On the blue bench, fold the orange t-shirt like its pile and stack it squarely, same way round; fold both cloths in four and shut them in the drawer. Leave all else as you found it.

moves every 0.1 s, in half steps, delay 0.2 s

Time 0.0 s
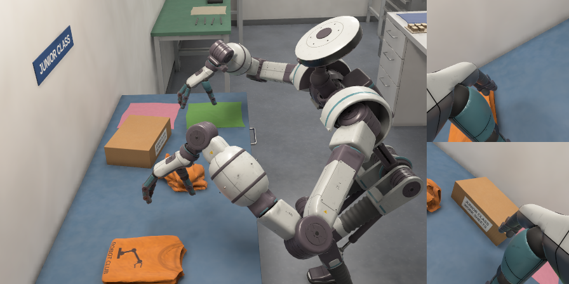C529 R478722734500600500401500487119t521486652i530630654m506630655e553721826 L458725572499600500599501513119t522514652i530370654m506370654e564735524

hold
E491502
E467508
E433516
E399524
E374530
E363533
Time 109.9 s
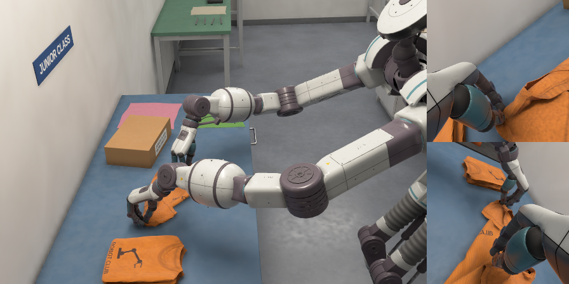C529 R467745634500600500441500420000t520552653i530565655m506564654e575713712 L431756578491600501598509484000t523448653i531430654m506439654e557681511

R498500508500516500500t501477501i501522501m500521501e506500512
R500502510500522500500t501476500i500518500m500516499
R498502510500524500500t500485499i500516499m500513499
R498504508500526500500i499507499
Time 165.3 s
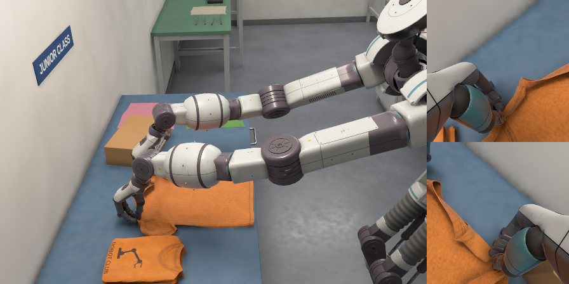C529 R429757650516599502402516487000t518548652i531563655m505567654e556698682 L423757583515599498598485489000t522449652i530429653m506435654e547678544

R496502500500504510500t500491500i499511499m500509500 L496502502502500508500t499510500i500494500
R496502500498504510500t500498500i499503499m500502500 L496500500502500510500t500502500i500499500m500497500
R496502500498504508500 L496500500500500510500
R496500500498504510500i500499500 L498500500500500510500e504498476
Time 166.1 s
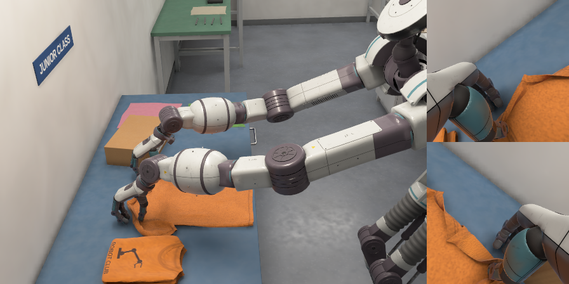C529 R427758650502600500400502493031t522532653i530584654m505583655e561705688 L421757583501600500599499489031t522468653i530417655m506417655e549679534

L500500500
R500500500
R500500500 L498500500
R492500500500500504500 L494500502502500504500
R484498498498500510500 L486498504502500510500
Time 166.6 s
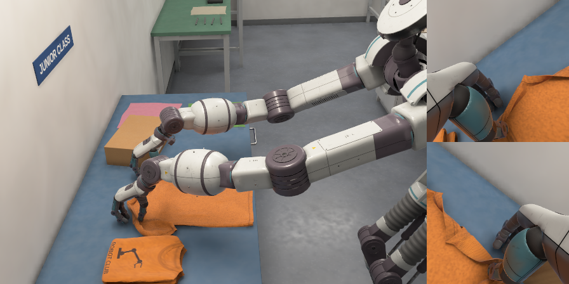C529 R427758650500600500400500493031t522532654i530583654m505583655e561706688 L421757583500600500599500489031t522468653i530417655m506417655e549679533

R474498496498500516500 L478498506502500514500
R468498494498500518500 L472496508502500518500
R466496494498500520500 L470496508502500522500
R464496494498500522500 L468496506502500522500
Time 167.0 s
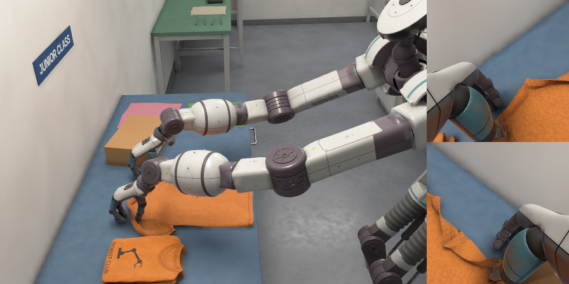C529 R422758650492600499401492493031t522532654i530583654m505583655e561707687 L417757584493600501599507489030t522468653i530417655m506417655e549681533

R464498494500500522500 L470498508502500520500
R464498494498500520500e496498490 L470498508502500520500
R466496494498500522500e498500494 L472496508502500522500
R472492496498500522500 L474494504500500522500
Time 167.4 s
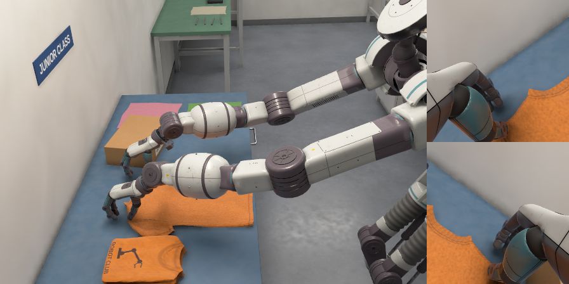C529 R414757648478598498403478493031t522532654i530583654m505583655e561707684 L410756586478598503597522489030t522468653i530417655m506417655e549683536

R484482496500500516500 L484482502500500516500
R494470500 L496470500
R500460500 L500460498
R502458500 L502460500
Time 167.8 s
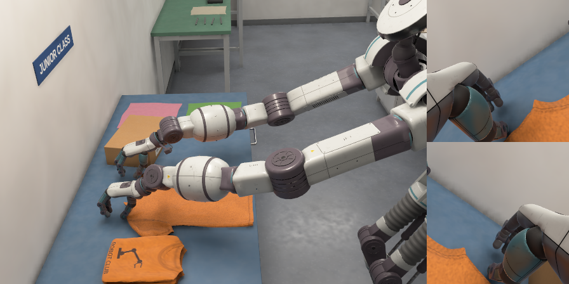C529 R409754648466594498406466493031t522532654i530583654m505583655e561707685 L405753587466594503593534489030t522468653i530417655m506417655e550684535

R500460500 L500464502e496476486
R500462500 L498464502e496474488
R500466500 L498466500
R500470500 L502472500
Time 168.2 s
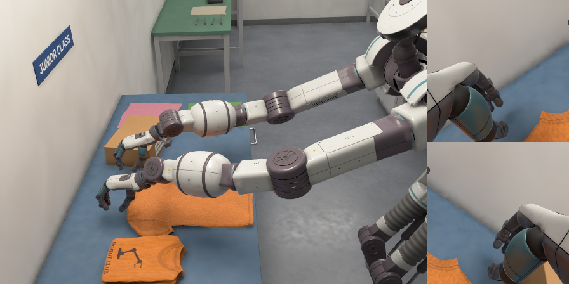C529 R409746648466594498406466494031t522532654i530583654m505583655e561706686 L405746587466594504593534489030t522468653i530417655m506417655e549681532

R500476500 L502478500
R500482500 L500484500
L498492500
hold
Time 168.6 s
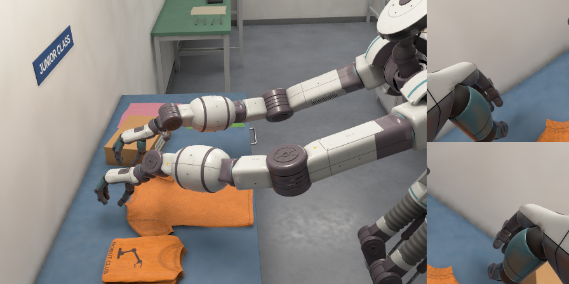C529 R409740648466594498406466493031t522532654i530583654m505583655e560705687 L405739587466594503593534490030t522468653i530417655m506417655e549677530

hold
hold
R516494508500496498500t500499500i500501501m500502500 L504496504500502498500t500501500i500498500m500498500
R536488516500488498500t500495500i500505501m500505500 L508494506500504498500t500505500i500495500m500495500
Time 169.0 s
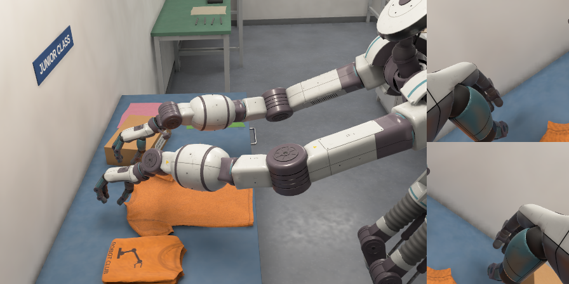C529 R409739648466594498406466494031t522532654i530583654m505583655e560704688 L405738587466594504593534489030t522468653i530417655m506417655e549677530

R560484528502480496500t500494500i500505500m500506500 L512490512500508496500t500508500i500492500m500492500
R576482534502474492500e538512592 L516490518498510494500
R584480536502472490500 L518488520498510492500
R586482532502470490500 L520490524498510492500
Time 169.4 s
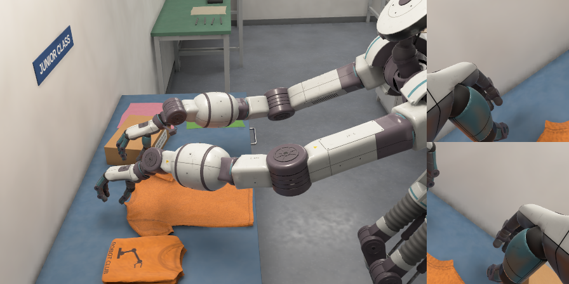C529 R416737650468595496407467486038t522529654i530587655m505588655e564707696 L407738588468595504594533487039t521472653i530412655m506412655e549676529

R588488528504468490500 L522494526500512492500
R588490526504468488500 L522494528500512492500
R590492524502468488500 L524494530498512492500
R590494522502468488500 L526494536498512492500
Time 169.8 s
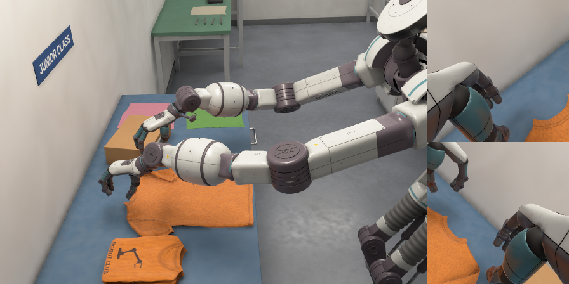C529 R434733657474596493410473466042t522526654i530589655m505590655e573709715 L411736594473596505594528479046t521475653i530409655m506409655e549674528

R590494520502468488500 L526498536498512492500e496488504
R590496518502466488500 L528498538500512492500
R592500516502466488500e536488554 L528498540500510490500
R592500514504466488500 L530500540498510490500
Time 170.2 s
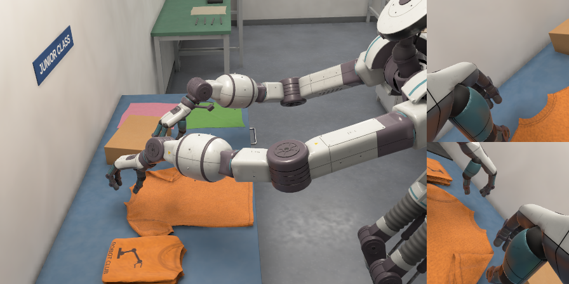C529 R453731661482598491418480446042t522526654i530589655m505590655e582709729 L417735600479598506593522470046t521475653i530409655m506409655e548672528

R592504510504466490500 L530500546498510492500
R592508508504466492500 L532502548496508492500
R592514502506464494500 L534506550496508492500
R592518498506464494500 L536508556496508492500e494494520
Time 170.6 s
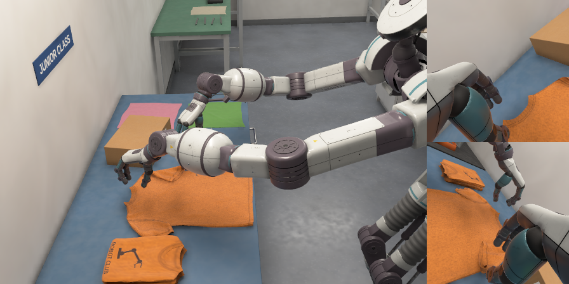C529 R472731664490599491432486428042t522526654i530589655m505590655e591707739 L423735609485599506591516463046t521475653i530409655m506409655e548671529

R592522492506466494500 L536512558498508492500e494496522
R590526490504466494500 L536510562498508492500e494498526
R588530486504466494500 L538514562496508492500e496500528
R586534482506466494500 L540516566496508494500
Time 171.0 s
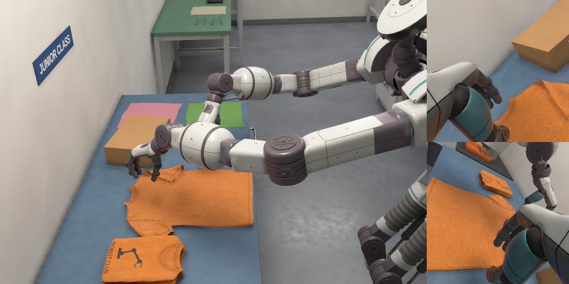C529 R492735663494600494452492413042t522526654i530589655m505590655e599707746 L431736620490599504590510457046t521475653i530409655m506409655e547670533

R586536480506466496500 L538516566498508494500
R584538478504468496500 L538518566498508492500
R576534478504472496500 L536516562498506494500
R564532480504476496500e510502506 L532514554498504494500
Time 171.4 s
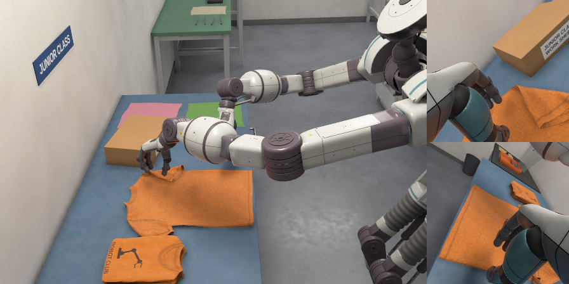C529 R512742659497600497477497403042t522526654i530589655m505590655e606709750 L441740636496600502587505451046t521475653i530409655m506409655e546672542

R548524484504482496500 L524512540498504496500
R534516488502488496500 L516510526498504498500e498496518
R518508494500492498500 L508506514
R506504498
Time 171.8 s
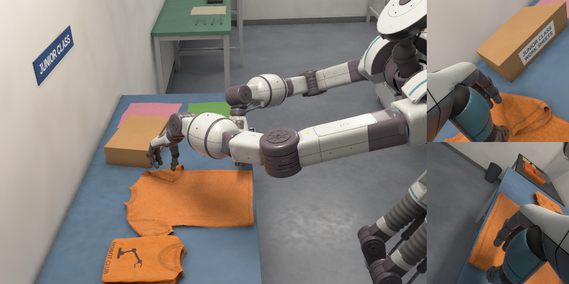C529 R524747656499600500491499400042t522526654i530589655m505590655e608710751 L447743645499600500586501449046t521475653i530409655m506409655e545673546

R500502500500500498500
L500500500
hold
R502502500
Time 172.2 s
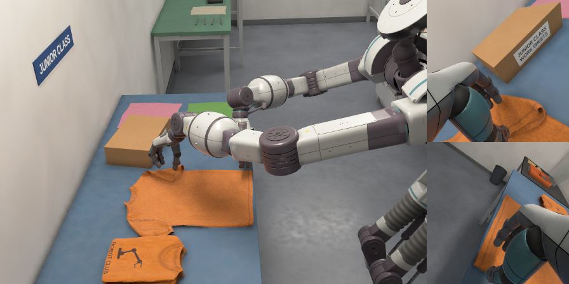C529 R526749655500600500494500400042t522526654i530589655m505590655e609710751 L448743647500600500585500448046t521475653i530409655m506409655e545672547

R500506500 L500508500500500498500
R500512500 L500518500
R498520498 L500530502498500498500
R498526500 L498534502498500496500
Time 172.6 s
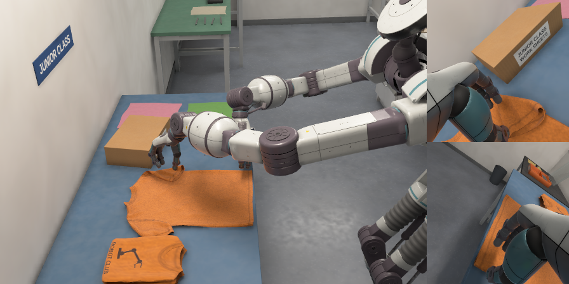C529 R526749655500600500494500400042t522526654i530589655m505590655e609710751 L448744647500600500585500448046t521475653i530409655m506409655e545672548

R498528500 L498538502498500496500
R498528500 L496538502498500498500
R498526498 L498534502498500498500
R498522498 L498530500498500498500
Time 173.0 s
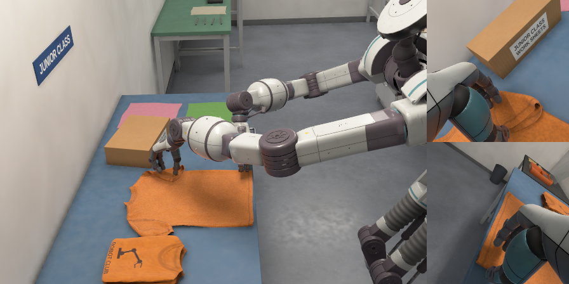C529 R526754655500600500494500400042t522526654i530589655m505590655e609712750 L448751647503600499585497448046t521475653i530409655m506409655e546676551

R500516498 L500522502
R500512500 L500516502
hold
hold
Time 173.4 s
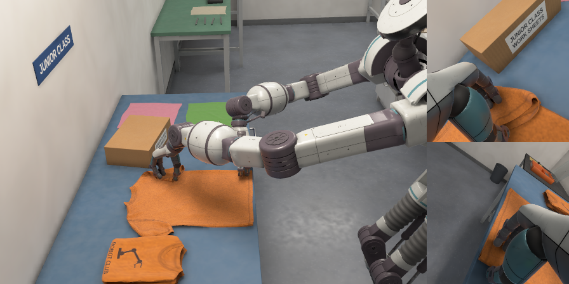C529 R525759654500600500494500400042t522526654i530589655m505590655e610713749 L447757647504600498585495448046t521475653i530409655m506409655e546679555

hold
L500506498498500498500
Lm501499500
Lm501498500
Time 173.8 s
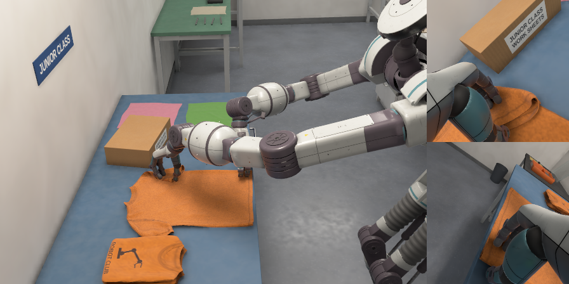C529 R525759654500600500494500400042t522526654i530589655m505590655e610714749 L447757647504600497585496448046t521475653i530409654m506409654e547680555

Li500499500
R498504500
R498508500 Lm500499501
L500506500i500499501
Lm499499501
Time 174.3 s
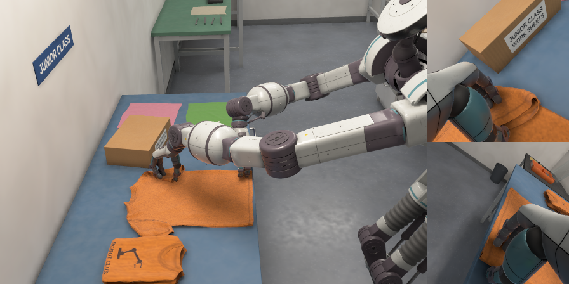C529 R525760654500600500494500400042t522526654i530589655m506589655e610714749 L447757647504600497585495448047t521476653i530409654m506409654e547680555

Ri500501500
hold
Li500499500
hold
Rt500503500i500500501m500498500 Lt500498500i500503500m500501500
R500506500t500506500i500496500m500495500 Lt500495500i500506500m500505500
Rt500506500
R500508502t500505500i500494500m500495500 L500506498t500496500i500506500m500505500
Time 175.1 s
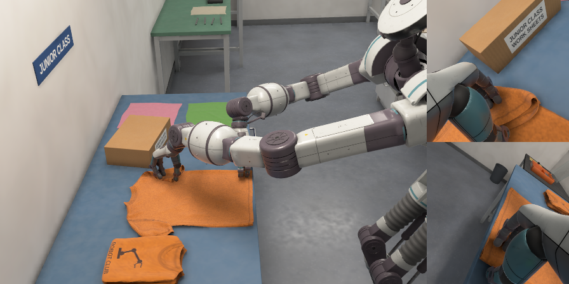C529 R525760654500600499494499400040t522528653i530588655m506588655e610714749 L447757647504600497585495448045t521475653i530410655m506409654e546680555

Rt500505500m500495500 Lt500496500i500506500m500505500
Rt500505500i500496500m500495500 Lt500496500i500506500m500505500
Rt500505500i500495500m500495500 Lt500496500i500506500m500505500
Rt500505500i500495500m500495500 Lt500496500i500506500m500505500
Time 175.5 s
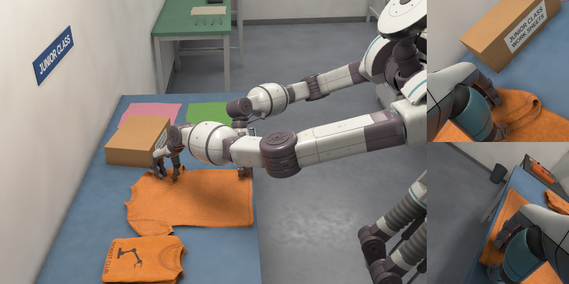C529 R525760654500600499494499400029t522533654i530583655m506583654e610714749 L447757647504600497585495448034t522470653i530416655m506415654e546680555

Rt500505500i500495500m500495500 Lt500496500i500506500m500504500
Rt499505500i500495500m500495500 Lt500496500i500507500m500504500
Rt499506500i500495500m500495500 Lt500495500i500507500m500504501
Rt500506499i500495500m500495500 Lt500495500i500507500m500504501
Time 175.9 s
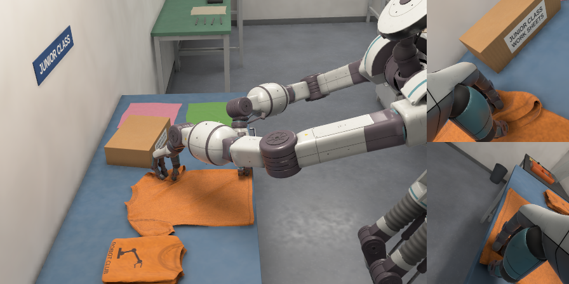C529 R525760654500600499494499400017t522539654i530577655m506576654e610714749 L447757647504600497585495448022t522465653i529424655m506422654e546680555

Rt500507499i500495500m500495500 Lt499495500i500507499m500505500
Rt500506500i500495500m500495500 Lt499495500i500507500m500506500
Rt500504500i500495500m500495500 Lt500495500i500507500m500506500
Rt500504500i500495500m500495500 Lt500494500i500507499m500505500
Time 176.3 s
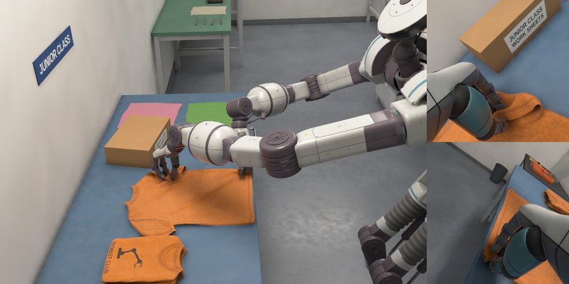C529 R525760654500600499494499400005t522546653i530571655m506571655e610714749 L447757647504600497585495448009t522460653i530432655m506428655e546680555

Rt500506500i500494500m500494500 Lt500494500m500506500
Ri500494500m500494500 Lt500492499m500506500
Rt500508499i500499499m500494499 Lt500497499i500503499m500506500
Rt501514496i500491497m501496498 Lt500490497i500507498m500503498
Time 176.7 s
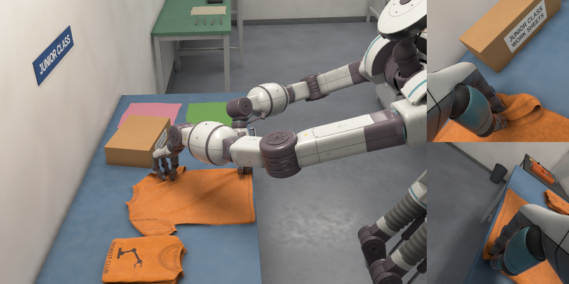C529 R525760654500600499494499400000t521548654i530567656m505565655e610714749 L448757647504600497585495448003t521458655i530436655m506433655e546680555

Rt502524491i499484494m501493496 Lt502480493i499513495m501505496
Rt503531487i499478491m501491495 Lt503470490i499519492m501508495
Lt503468488i499519492
hold
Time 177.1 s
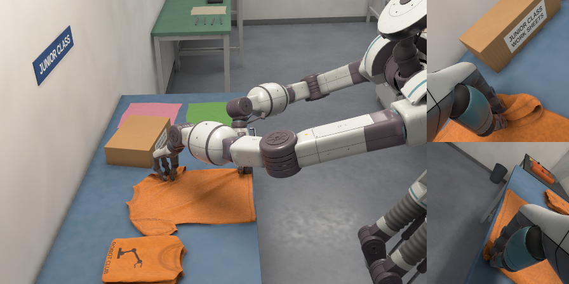C529 R525760654500600499494499400000t521554653i529564655m506562654e610714749 L448758647504600497585495448000t521458654i530438655m506437654e546680555

hold
hold
hold
hold
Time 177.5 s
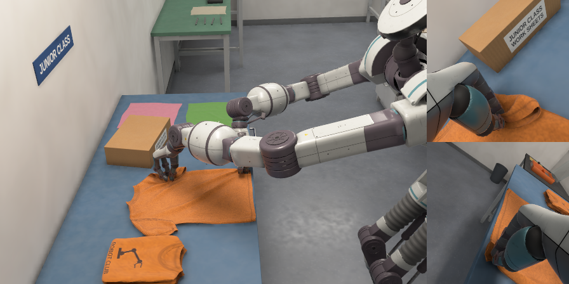C529 R525760654500600500494500400000t519554653i527565655m505561654e610714749 L448758647504600497585495448000t518456654i526438654m506439653e547680555

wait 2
R498502498 L498496498502500500500
R498498498 L498490498502502502500e496490490
R500490496 L496480496502504502500
R500482494 L498472496502506502500
R500478492 L498468494502508504500
R500480492 L498470494502508504500
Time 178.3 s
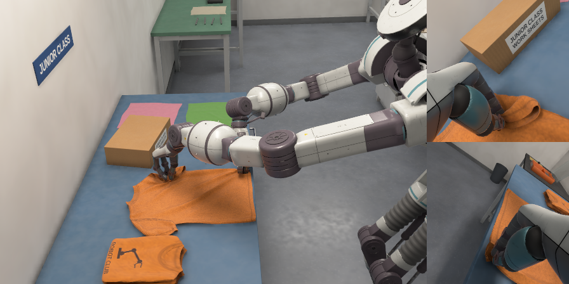C529 R525758654500600500494500400000t519554653i527565655m505561654e609714749 L447755647503600498584496446000t518456654i526438654m506439653e546678552

R500482494 L498474494502506502500
R500484496 L496478494502504502500
R500488498 L498484496502504502500
R500490498t502498500i503499499m500503500 L500488498
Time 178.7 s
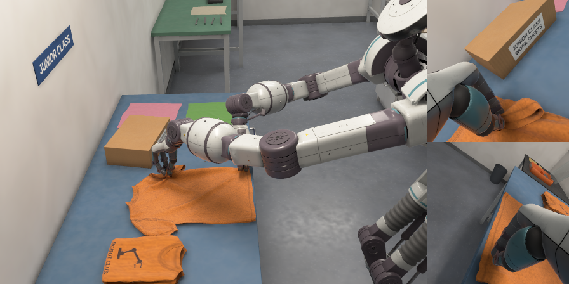C529 R525754652500600500494500400000t519554653i527565655m505561654e608713749 L447749646501600499582499443000t518456654i526438654m506439653e546676549

L500494500
Rt502497500i502499500m500503501
Rt502508497i500493498m500499500
Rt502506498i500494498 L500500500
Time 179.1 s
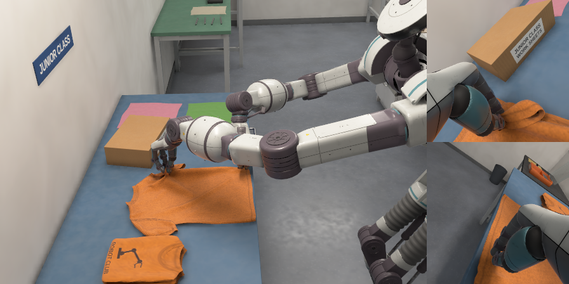C529 R525752652500600500494500400000t520552653i530566655m505563654e608712749 L446746645500600500581500441000t518456654i526438654m506439653e546675548

Rt501502500i500498499m501500500
Rt501501500
hold
hold
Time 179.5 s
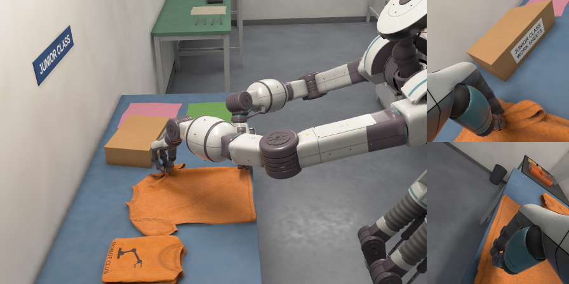C529 R525752652500600500494500400000t520552653i530565655m506564654e608712749 L446746645500600500581500441000t518456654i526438654m506439653e546675548

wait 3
Lt505475492i503515495m501503499
Lt505481494i503511496m500502499
Lt504485496i503509497m500501500
Lt503488497i501509497m500501500
L500496500t502490497i500508497m501500500
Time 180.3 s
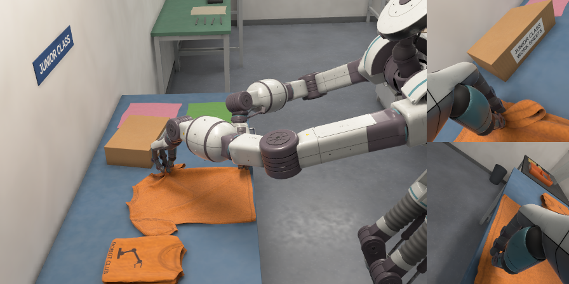C529 R525752652500600500494500400000t520551653i530565655m506564655e608712749 L446746645500600500581500441000t520455654i529436655m506438654e546675548

L500492502t501492498i499507498
L500488502t501492498i499505498
L500488502t501492498m499500500
Rt501501499i500498499 L500488502t501493498m499500500
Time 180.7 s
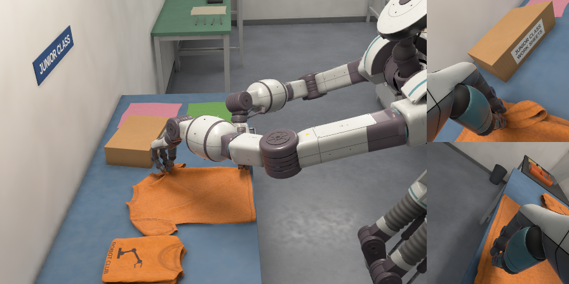C529 R525752652500600500494500400000t520551653i530565655m506564655e608712749 L446745645500600500581500441000t520456654i530437655m507438654e546675548

L500490502i500505498
Rt501502499 L500490502t501495499
Rt501503499m500499499 L498490502e498488502
hold
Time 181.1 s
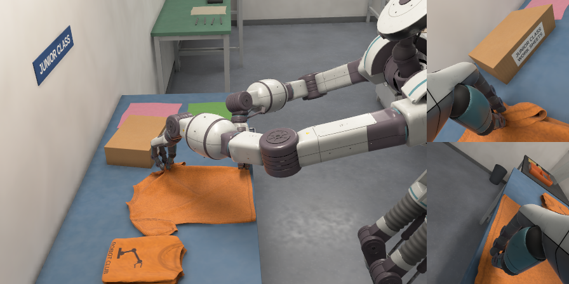C529 R525752652500600500494500400000t520551653i530565655m506564654e608712749 L446743646500600500581500441000t520455654i531436655m506437654e545674548

L500498502i499505499
hold
hold
hold
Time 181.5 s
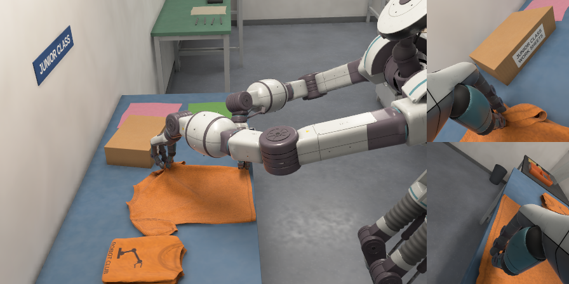C529 R525752652500600500494500400000t520551652i530565655m506564654e608712749 L446742646500600500581500441000t520455654i530436655m506437654e545672548

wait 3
R498500502t501501499m500501500
R496500504t501492501i500507501m499509501
R494500508498500500500t501481501i501520501m499518501
R494500510t501475501i501525501m500522501
R494502512498500500500t500479500i500516500m500515500
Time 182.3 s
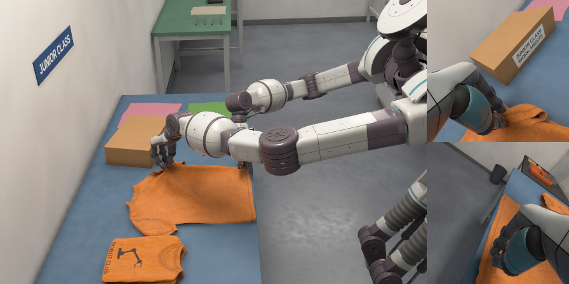C529 R525752652500600500494500400000t520550652i530566655m506566654e608712749 L446742646500600500581500441000t520455654i530436655m506437654e545672548

R492502512498500500500i499511499m500512500
R492502512498500500500
R492502512498500500500
R492504512498500500500i499500500
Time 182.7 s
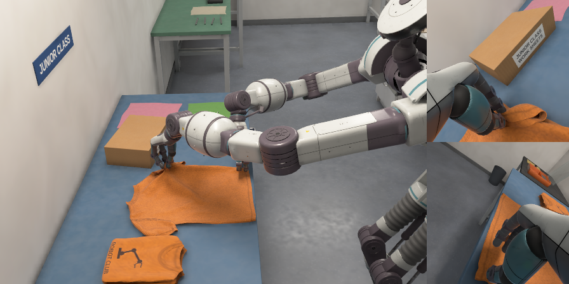C529 R523753655500600498494498400042t521525653i531589655m506587655e608712749 L446742646500600500581500441000t520455654i530436655m506437654e545672548

R492506510496500500500i500499500
R494508508t500501500
R496510508496500500500
R500512504
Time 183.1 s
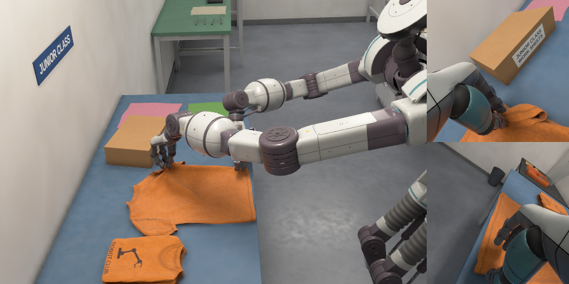C529 R521754657500600496494496400048t521523653i530592655m505592655e609712750 L446742646500600500581500441000t520455654i530436655m506437654e545672548

R500514502
R500514500
R500514500498500502500
R500514500
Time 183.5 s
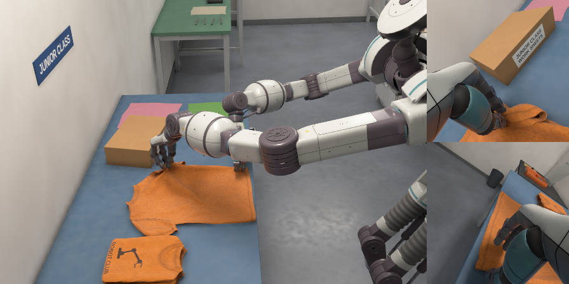C529 R521756658500600494494494400047t521524653i530592655m505592655e610713750 L446742646500600500581500441000t520455654i530436655m506437654e545672548

R500514502
R500512500
R500512500
R500508500
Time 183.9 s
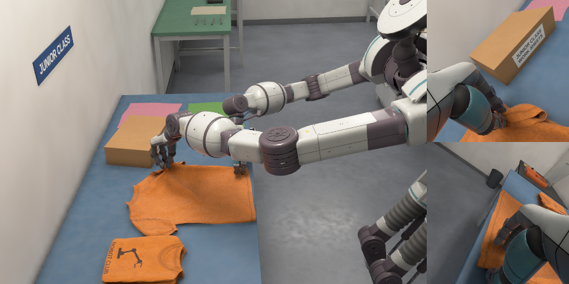C529 R521759658499600493494493400047t521524653i530592655m505592655e611714750 L446742646500600500581500441000t520455654i530436655m506437654e545672548

R500510500
R500510500498500498500
hold
Rt500499501
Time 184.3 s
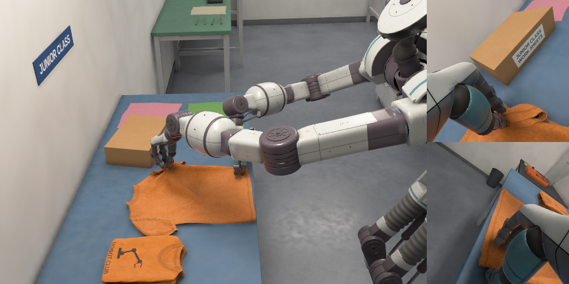C529 R521759658499600494494494400047t521525653i530592655m505592655e611715749 L446742646500600500581500441000t520455654i530436655m506437654e545672548

hold
hold
R500510496t500501500i500498500m500498500
R500512494t500505500i500494500m500494500
R500512494
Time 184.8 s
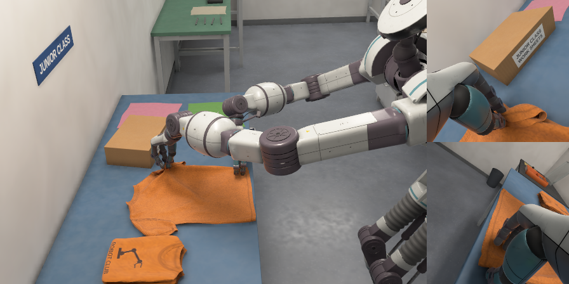C529 R521759658500600494494494400046t521525653i530592655m505592655e611714749 L446742646500600500581500441000t520455654i530436655m506437654e545672548

R502512492i500494500m500494500
R502512490t500507500i500494500m500494500
R500512490i500494500m500494500
R500512490t501508500i500494500m500494500
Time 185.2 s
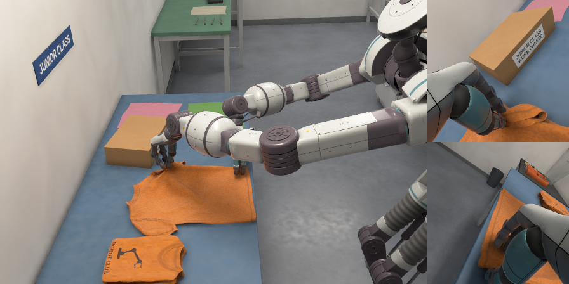C529 R521759658500600494494494400041t521524654i530586655m505586655e610715749 L446742646500600500581500441000t520455654i530436655m506437654e545672548

R500512490t500509499i500494500m500494500
R500512490t500510499i500494500m500494500
R500512492t500509499i500494500m500494500
R500512492t501508500i500494500m500494500
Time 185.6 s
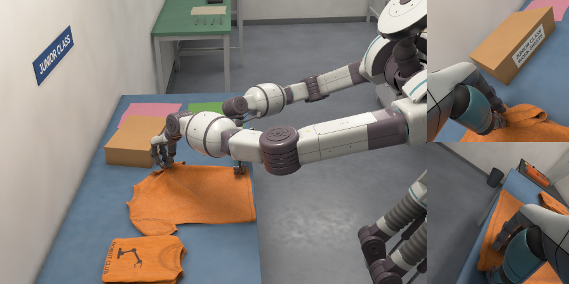C529 R521759656500600494494494400029t521528654i530577655m506577655e610715748 L446742646500600500581500441000t520455654i530436655m506437654e545672548

R500512490t501507500i500494500m500494500
R500512490t500508499i500494499m500494499
R500512490t500510499i500493499m500494499
R500512490t500510499i500494500m500494500
